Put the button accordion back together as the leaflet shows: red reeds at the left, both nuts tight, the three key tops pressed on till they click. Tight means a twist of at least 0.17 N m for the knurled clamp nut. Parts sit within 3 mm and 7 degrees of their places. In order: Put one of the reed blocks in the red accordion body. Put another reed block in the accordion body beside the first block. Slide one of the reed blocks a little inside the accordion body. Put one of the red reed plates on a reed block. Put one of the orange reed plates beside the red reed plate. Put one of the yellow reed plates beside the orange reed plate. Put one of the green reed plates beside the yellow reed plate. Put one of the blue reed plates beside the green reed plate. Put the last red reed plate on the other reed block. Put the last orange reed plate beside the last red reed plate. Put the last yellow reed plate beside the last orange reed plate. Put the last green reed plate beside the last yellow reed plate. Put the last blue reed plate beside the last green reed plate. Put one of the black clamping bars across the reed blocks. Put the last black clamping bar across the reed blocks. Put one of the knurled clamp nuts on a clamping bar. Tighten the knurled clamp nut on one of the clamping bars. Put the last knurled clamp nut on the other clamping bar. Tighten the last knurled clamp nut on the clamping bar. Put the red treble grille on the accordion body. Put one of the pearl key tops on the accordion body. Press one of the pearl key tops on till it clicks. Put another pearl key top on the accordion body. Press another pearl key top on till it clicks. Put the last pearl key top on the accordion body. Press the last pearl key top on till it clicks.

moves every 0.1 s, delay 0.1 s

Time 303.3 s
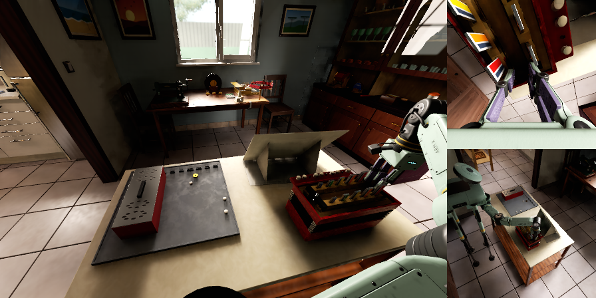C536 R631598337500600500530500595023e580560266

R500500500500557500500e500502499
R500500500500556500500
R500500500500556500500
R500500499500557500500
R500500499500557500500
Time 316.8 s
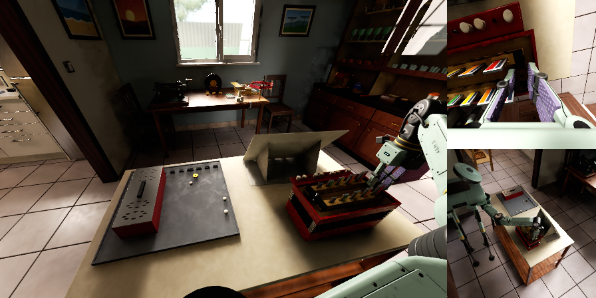C536 R631598337500600500599500486023e580559266

R500499500500557500500
R500499500500553500500
R500499500500533500500
R500499500500513500500
hold
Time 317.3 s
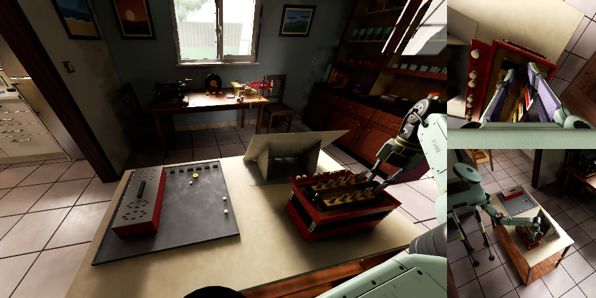C536 R631598337500600500550500413023e580559266

hold
R500499500500477500514
R500499500500454500506
R500500500500444500500
R500501500500443500500
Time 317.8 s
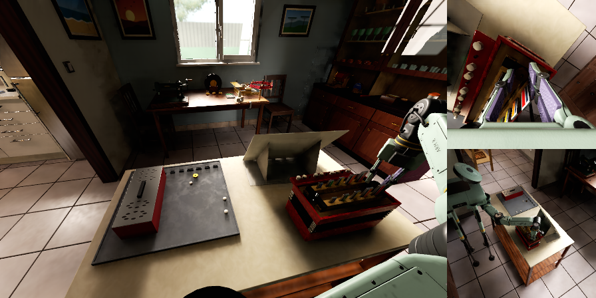C535 R631598337500600500573500432030e580559266

R500501500500443500500
R500500500500444500500
R500500500500443500500
R500500500500443500500
R500500499500443500500
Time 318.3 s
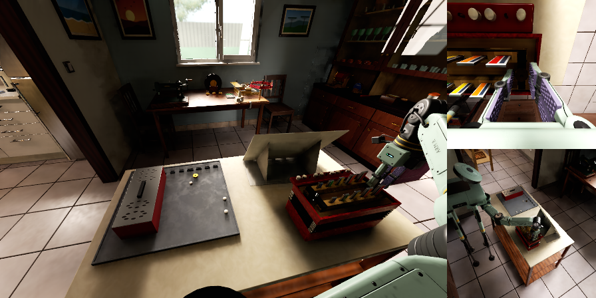C536 R631598337500600500596500529029e580559266

R500500499500444500500
R500500500499443500500
R500500500499451500490
R500500500500490500500
R500500500500532500500
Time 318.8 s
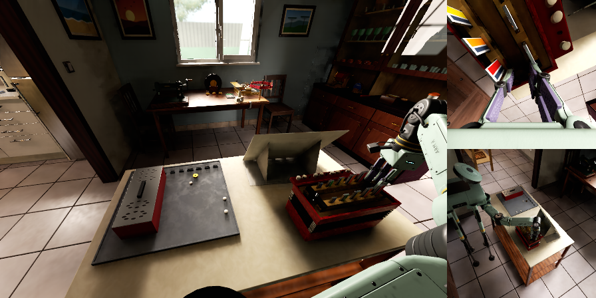C536 R631598337500600500527500596029e581560266

R500500500500553500500e500502500
R500500501500557500500
R500500501500557500500
R500500501500557500500
R500500500500557500500
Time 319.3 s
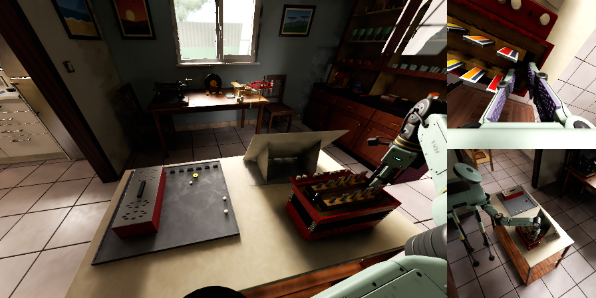C535 R631598337500600500589500546023e581560266

R500499500500556500500
R500499500500557500500
R500499500500557500500
R500499500500556500500
R500499500500551500514
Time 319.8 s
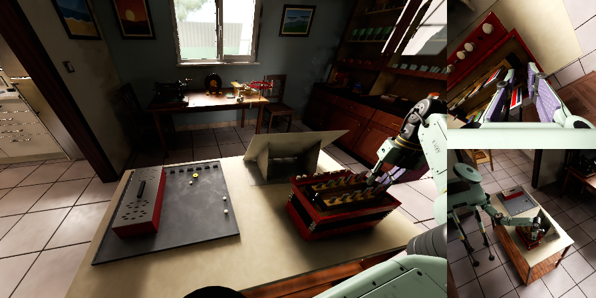C536 R631598337500600500585500447023e580559266

R500499500500526500506
R500500500500498500500
R500501500500484500500
R500500500500481500500
R500500500500481500500
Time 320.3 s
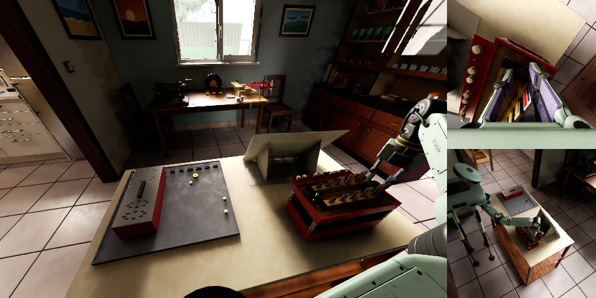C536 R631598337500600500562500422029e580559266

R500500500500479500500
R500500500500466500500
R500500500500452500500
R500500500500444500500
R500500500500442500500
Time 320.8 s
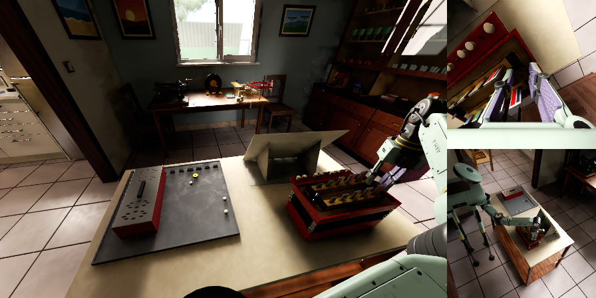C535 R631598337500600500594500467029e580559266

R500500500500443500500
R500500500500443500500
R500500500500443500500
R500500500500444500500
R500500500500444500500
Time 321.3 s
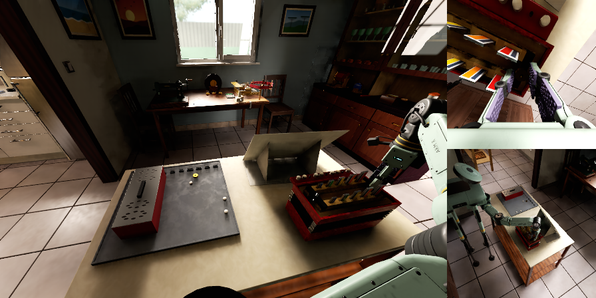C536 R631598337500600500576500565029e580560267

R500500500500451500490
R500500500500489500500
R500500500500531500500
R500500500500552500500
R500500501500556499500
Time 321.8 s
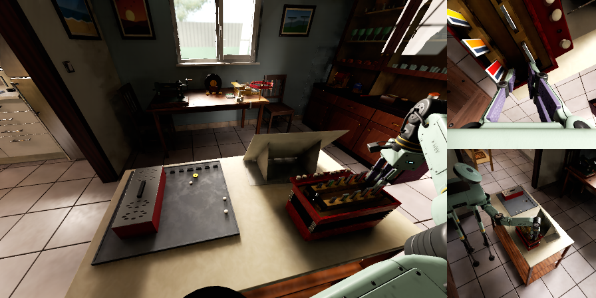C535 R631598337500600500546501589023e580560267

R500500501500558499500
R500500500500556500500
R500500500501556500500e502503499
R500500500500555500500
R500500499500541500500
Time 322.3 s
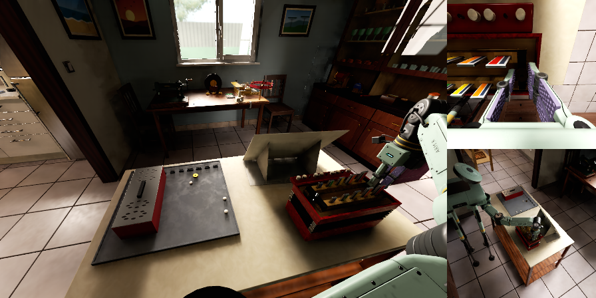C536 R631598337500600500600500506023e581560266

R499500499500528500500
R500500500500487500500
hold
R500500501500489500500
hold
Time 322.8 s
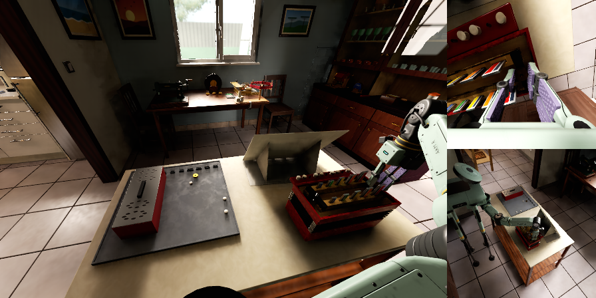C535 R631598337500600500599500485023e581560266

hold
R500500501500499500515
R500500501500499500506
hold
hold
R500500500500500500481
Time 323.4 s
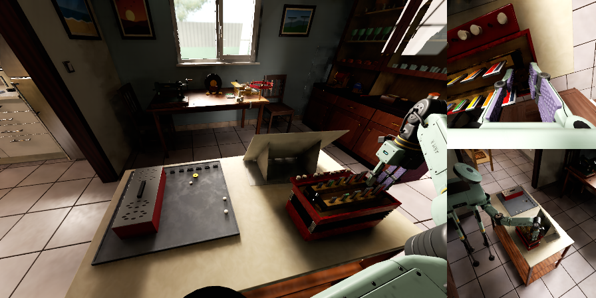C536 R631598337500600500599500486029e581560266

hold
hold
hold
hold
hold
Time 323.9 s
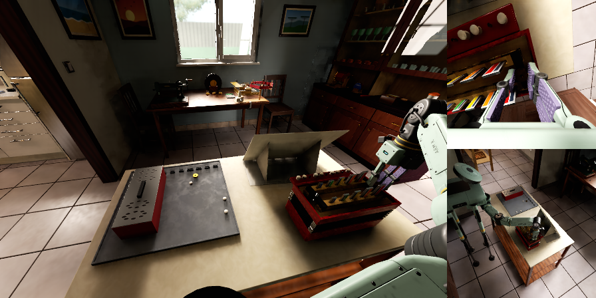C535 R631598337500600500599500486023e581560266

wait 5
R500501500
hold
hold
R500501500500506500500
R500501500500511500500
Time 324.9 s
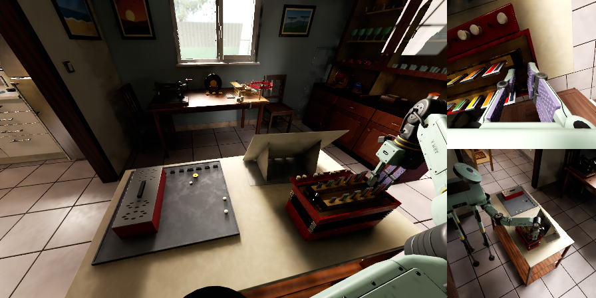C535 R631598337500600500599500486022e581560267

R500501500500513500500
R500501500500513500500
R500501500500511500500
R500500500500499500500
hold
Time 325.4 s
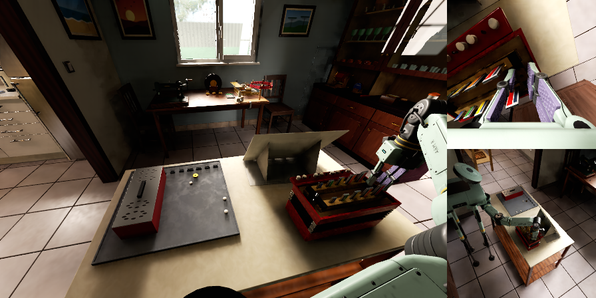C535 R631598337500600500595500468022e580560267

hold
hold
hold
R500500500500499500514
R500500500500499500508
hold
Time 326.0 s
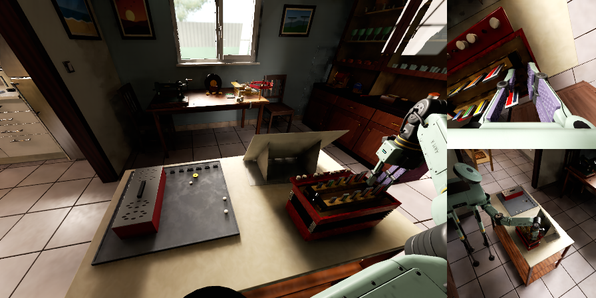C536 R631598337500600500596500471023e580560266

R500499500500500500500
hold
hold
hold
R499485500
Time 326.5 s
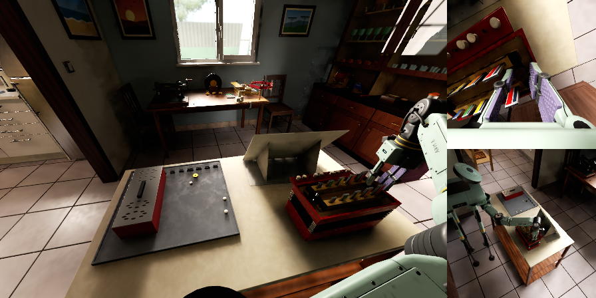C535 R631598337500600500596500472030e580560267

R495469501500500500505
R482464505500501500500
R468471509500502500500
R452484513500503500500
R443495515500504500500
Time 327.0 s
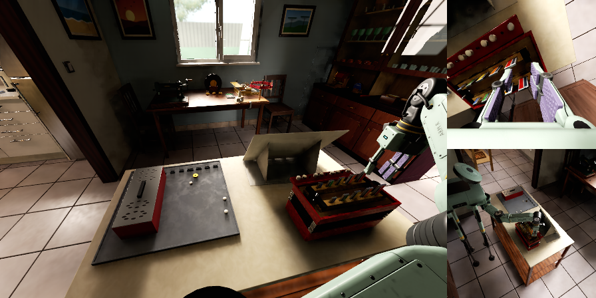C535 R624585340500600500595500470035e578553267

R437501517500505500500
R437502518500506501500
R438502517500506501500
R436502518500506501500
R437502517500507501500
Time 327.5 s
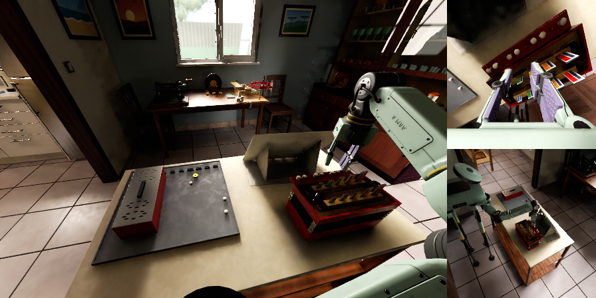C536 R593584348501600500592499462035e579552263

R436503518500507501500
R439502517500507501500
R437502518500507502500
R437502517500507501500
R436503517500508501500
